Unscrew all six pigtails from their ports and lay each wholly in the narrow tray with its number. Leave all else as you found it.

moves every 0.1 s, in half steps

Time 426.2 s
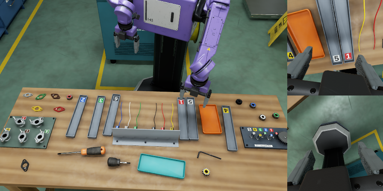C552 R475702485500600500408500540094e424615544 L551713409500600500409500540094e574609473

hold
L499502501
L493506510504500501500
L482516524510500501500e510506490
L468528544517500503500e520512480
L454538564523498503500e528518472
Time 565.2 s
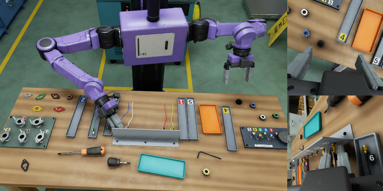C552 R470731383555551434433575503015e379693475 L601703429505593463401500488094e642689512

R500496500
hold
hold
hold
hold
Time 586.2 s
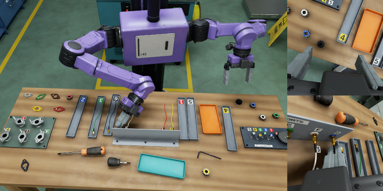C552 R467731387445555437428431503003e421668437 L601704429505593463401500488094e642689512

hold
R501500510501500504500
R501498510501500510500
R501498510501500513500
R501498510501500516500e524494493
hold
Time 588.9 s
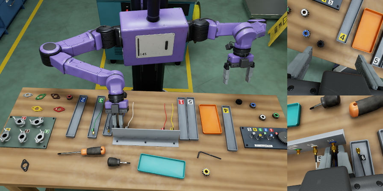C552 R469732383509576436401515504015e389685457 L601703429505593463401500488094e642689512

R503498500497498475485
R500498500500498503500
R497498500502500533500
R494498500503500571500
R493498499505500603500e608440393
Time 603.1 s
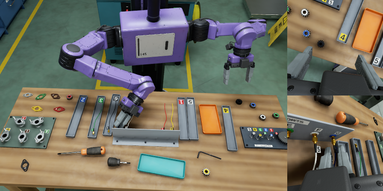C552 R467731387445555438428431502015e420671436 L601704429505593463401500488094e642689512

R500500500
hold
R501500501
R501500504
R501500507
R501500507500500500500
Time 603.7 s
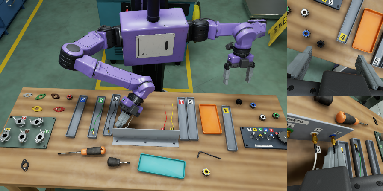C552 R467731387445555437428431502003e420671436 L601704429505593463401500488094e642689512

hold
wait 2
R501500510501500504500
R501498510500500508500
R501498510501500513500
R501498510501500516500
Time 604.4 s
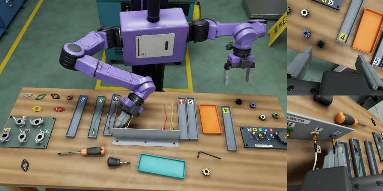C552 R467731387443553437430428503003e422670436 L601704429505593463401500488094e642689512

hold
hold
hold
hold
R501500504
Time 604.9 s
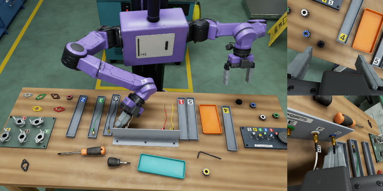C552 R467731387440550437434425502003e424669435 L601704429505593463401500488094e642689512

R501500501501500501512
R500500500
R500498497500500500500
R500500494500502492500e484512501
R500502494500502480500
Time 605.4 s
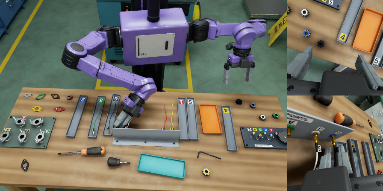C552 R467731387441551438433426502015e424669435 L601704429505593463401500488094e642689512

R503500492500500460500
R503502486498500439500
R504502482495500411500e376560551
R506502480495500388500e352572578
R507500484495500374500e348580602
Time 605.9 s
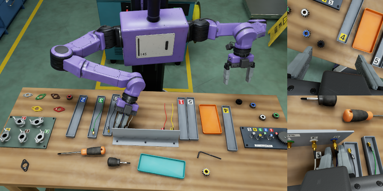C552 R468732384472573438406467503015e407677441 L601704429505593463401500488094e642689512

R507498487494500373500e360576618
R507494493492500391500e389564612
R504494496493498414500
R504494499496498442500
R503496500497498463500
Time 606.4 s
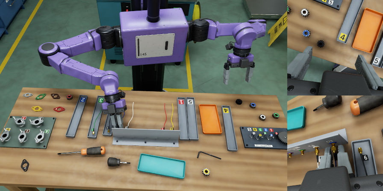C552 R469732383519574435404528504015e386689460 L601704429505593463401500488094e642689512

hold
R500500500499500493485
R500500500499500516500
R496500499502500544500
R493502499505500583500
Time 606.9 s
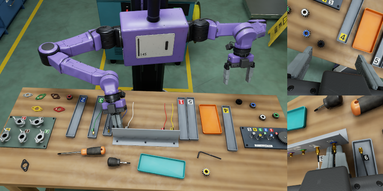C552 R469731383514575435402522503008e386689460 L601704429505593463401500488094e642689512

R492500500506500616500e615438378
R490500499505500637500
R490498496505496640500e665430385
R493496496505494615500e640446419
R494498494503494582500e607468449
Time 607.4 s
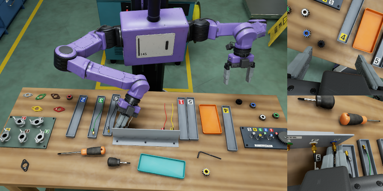C552 R467731384453563438418443504008e412676439 L602704429505593463401500488094e642689512

R497498494502496549500
R497500494500498525512
hold
hold
R501500499501498501500
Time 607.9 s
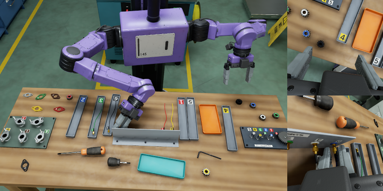C552 R467731383444555438428431503020e420673435 L601704429505593463401500488094e642689512

R501500501
R503500503
R500500506
R500500514
R499500524
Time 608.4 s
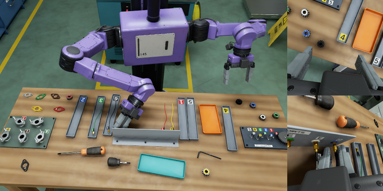C552 R467731384445555438428431502020e420673435 L601704429505593463401500488094e642689512

R500500525
R499500521
hold
R500500506500500500480
hold
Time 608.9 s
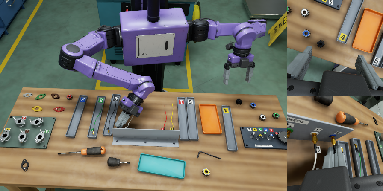C552 R467731387445555437428431502003e420671436 L601704429505593463401500488094e642689512

hold
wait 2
R501500504
R501498507
hold
hold
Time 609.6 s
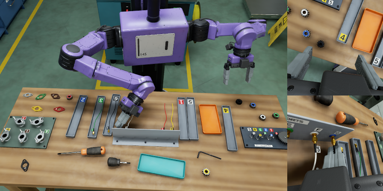C552 R467731387445555437428431502003e420671436 L601704429505593463401500488094e642689512

hold
R501498510500500503500
R501498510500500508500e513496496
R501498510500500514500e521494493
R501498510501500516500
R501498510501500513500
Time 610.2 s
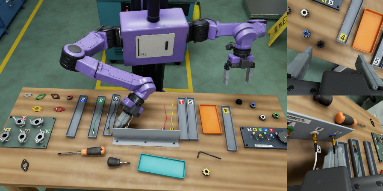C552 R467731387442552437432427502003e422671435 L601704429505593463401500488094e642689512

hold
hold
hold
hold
R503500506
R501500501500502500512
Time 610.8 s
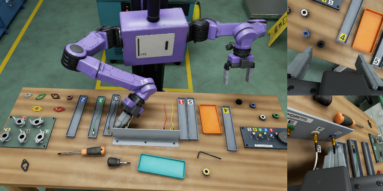C552 R467731387440550437435424502004e423670435 L601704429505593463401500488094e642689512

hold
hold
R499500496
R499500496501500499500
R500500497500500492500
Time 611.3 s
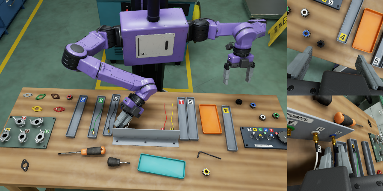C552 R467731387440550438434425502015e424670435 L601704429505593463401500488094e642689512

R501500499500500480500
R503500492498500462500e439530516
R503502486498500439500e408546530
R504502482497500410500e374564553
R506502480495500388500e353570580
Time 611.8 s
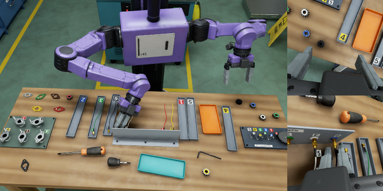C552 R468732385461568438412452503015e412676438 L601704429505593463401500488094e642689512

R507500484495500374500e349576604
R507498487492500374500e358574621
R507494493492498391500
R504494496493498414500
R504494499496498442500
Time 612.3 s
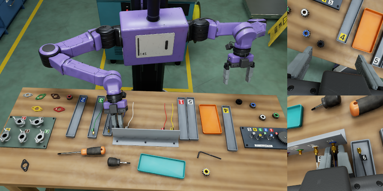C552 R469732383511576436402518504015e388688457 L601703429505593463401500488094e642689512

R503498500497498463500
R503498500498500479500
R500500500499500493485
R500500500501500516500
R497500500502500544500
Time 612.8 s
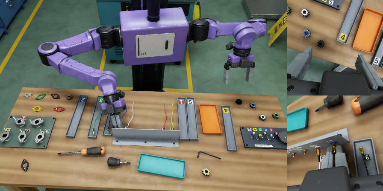C552 R469731383520573435404529503008e385690462 L601704429505593463401500488094e642689512

R493502499505500583500
R492500500506500616500e611444379
R490498499505498637500
R490498496505496640500
R492496497503498616500e647442415
